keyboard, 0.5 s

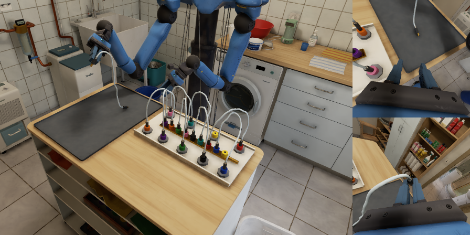R -338 488 1058, -3 33 -94, -72 -66 -21, 13. L -36 721 1200, -68 71 -20, -28 0 96, 44. Base. Camera 820, 3 60 80, 100 -5 0

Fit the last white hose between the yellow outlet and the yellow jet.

R> d21 r15 w9 x13 L> a59 f17 s25 e9
